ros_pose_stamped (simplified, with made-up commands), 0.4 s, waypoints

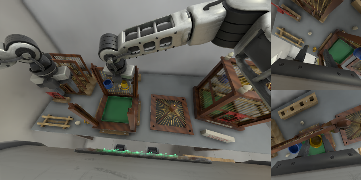R 397 80 206, 25 -5 -97, -19 -98 0, 41. L 330 332 201, 0 0 -100, 32 -95 0, 54. Base. Head 4 55. Camera 112 5 549, 57 4 -82, 7 -100 0
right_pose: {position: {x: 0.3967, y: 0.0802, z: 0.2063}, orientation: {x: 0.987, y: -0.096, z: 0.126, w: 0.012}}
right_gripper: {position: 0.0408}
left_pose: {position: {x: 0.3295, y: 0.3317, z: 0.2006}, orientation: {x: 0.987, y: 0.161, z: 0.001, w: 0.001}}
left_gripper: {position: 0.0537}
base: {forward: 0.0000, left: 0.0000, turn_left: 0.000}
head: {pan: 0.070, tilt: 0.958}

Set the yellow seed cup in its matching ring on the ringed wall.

right_pose: {position: {x: 0.3978, y: 0.0803, z: 0.1957}, orientation: {x: 0.988, y: -0.096, z: 0.124, w: 0.013}}
right_gripper: {position: 0.0310}
left_pose: {position: {x: 0.3297, y: 0.3317, z: 0.2004}, orientation: {x: 0.987, y: 0.161, z: 0.001, w: 0.001}}
base: {forward: -0.0001, left: 0.0001, turn_left: 0.000}
